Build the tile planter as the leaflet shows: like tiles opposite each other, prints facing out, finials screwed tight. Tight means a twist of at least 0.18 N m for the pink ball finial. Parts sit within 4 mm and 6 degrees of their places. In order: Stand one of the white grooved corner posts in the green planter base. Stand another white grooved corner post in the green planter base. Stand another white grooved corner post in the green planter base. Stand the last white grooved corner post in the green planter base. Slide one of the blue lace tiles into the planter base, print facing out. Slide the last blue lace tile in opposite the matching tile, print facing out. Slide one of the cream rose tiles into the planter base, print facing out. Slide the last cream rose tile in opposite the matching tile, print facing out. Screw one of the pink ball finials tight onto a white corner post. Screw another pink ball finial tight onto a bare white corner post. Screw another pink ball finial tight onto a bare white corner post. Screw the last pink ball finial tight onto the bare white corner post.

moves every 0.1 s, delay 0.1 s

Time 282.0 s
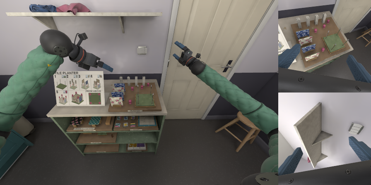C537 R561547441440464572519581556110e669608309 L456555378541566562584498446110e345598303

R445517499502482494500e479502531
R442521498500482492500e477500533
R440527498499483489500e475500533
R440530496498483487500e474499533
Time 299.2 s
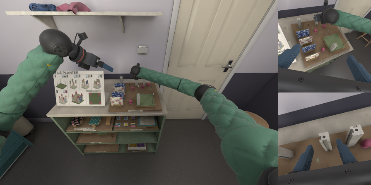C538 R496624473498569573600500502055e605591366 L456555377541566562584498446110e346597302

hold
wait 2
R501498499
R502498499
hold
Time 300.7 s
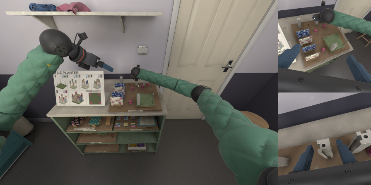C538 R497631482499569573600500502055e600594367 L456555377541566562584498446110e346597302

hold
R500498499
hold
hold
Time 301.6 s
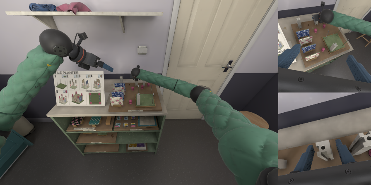C538 R496632482499569573600500502030e600594367 L456555377541566562584498446110e346597302

R501499499500500500500
hold
R500494499
R500486499
R500473497500499500500
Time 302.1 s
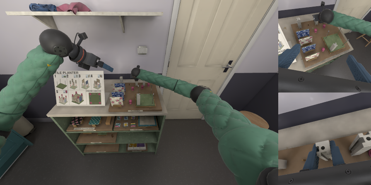C538 R496631482499568573600500502026e600593367 L456555377541566562584498446110e346597302

R501461494500496500500
R501460490500492500500
R501468485500487500500e516487498
R500477482500483501500e521490495
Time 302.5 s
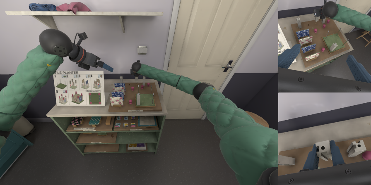C538 R496616479492568572599500511026e607587367 L456555377541566562584498446110e346597302

R500480481500482501500
R500482480500482500500
R500483480500482500500
R500482480500482500500
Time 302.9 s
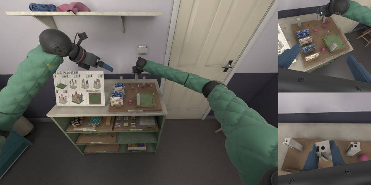C538 R496607470471568567592500540026e618583364 L456555378541566562584498446110e346597303

R500482479500482500500
R500482479499482500500
R501482479499482501500
R500483479500482501500
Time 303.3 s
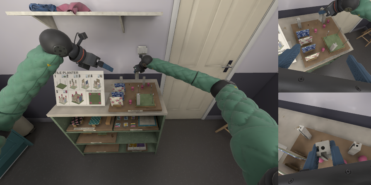C538 R496601462456569558579500561026e626579360 L456555378541566562584498446110e346597303

R501485478500482500500
R500487478500482500500
R501489479500482500500e506497497
R501491478500483500500
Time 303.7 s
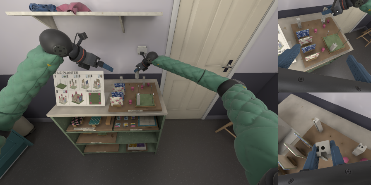C538 R496595453441568544560500580026e632577357 L456555378541566562584498446110e346597303

R501492477500483500500
R501494477500482500500
R501496478499481500500
R501499478499482500500
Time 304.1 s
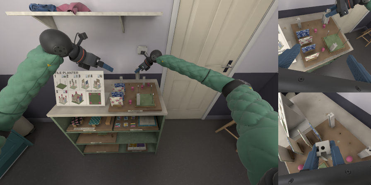C538 R497593443431568524533500594026e635578355 L456555378541566562584498446110e346598303

R501501478500483500500
R502504478500483500500
R502507479500484500500
R501507483500487500500
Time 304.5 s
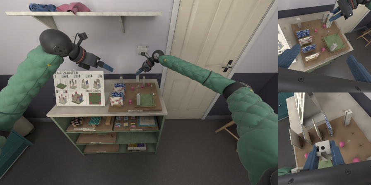C538 R498594435427568508511500599026e636581354 L456555378541566562584498446110e346598303

R501506487500490500500
R501503492500494500500
R500500497
hold
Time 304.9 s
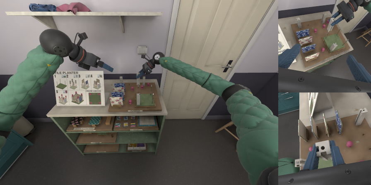C538 R499597430427568498498500600026e636583353 L456555378541566562584498446110e346597303

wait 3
R499498498
hold
hold
R499498499
hold
hold
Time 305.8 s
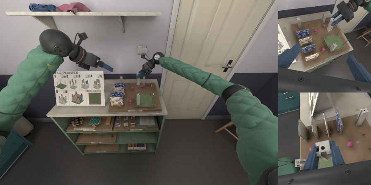C538 R498597430427568498498500600026e636583353 L456555378541566562584498446110e346597303

R499499498
R499501498
R499502498
R499503499
R499503499
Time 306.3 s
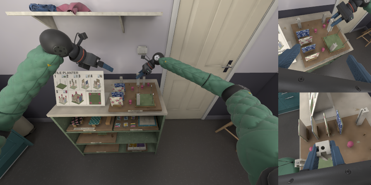C538 R498598430427568498498500600026e636584353 L456555378541566562584498446110e346597303

R500503499
R500503498
R500503498
R499503499
